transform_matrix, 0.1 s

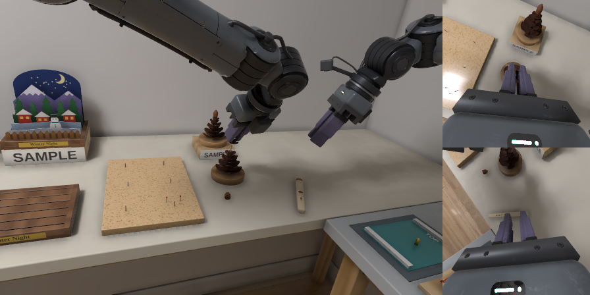R 342 -199 134, 20 42 -88, 90 -43 0, 19. L 417 -26 117, 61 11 -79, 18 -98 0, 11. Base. Camera -144 221 354, 85 -33 -41, -32 -94 10
right matrix: 0.378 0.904 0.200 0.342 0.798 -0.428 0.425 -0.199 0.469 -0.001 -0.883 0.134; gripper: 0.019
left matrix: 0.774 0.182 0.606 0.417 0.143 -0.983 0.112 -0.026 0.616 0.000 -0.787 0.117; gripper: 0.011
base: 0.000 0.000 0.000

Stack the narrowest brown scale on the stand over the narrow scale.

right matrix: 0.381 0.903 0.199 0.342 0.798 -0.430 0.423 -0.199 0.468 -0.002 -0.884 0.134
left matrix: 0.775 0.181 0.606 0.424 0.142 -0.984 0.112 -0.026 0.616 0.000 -0.788 0.115; gripper: 0.009
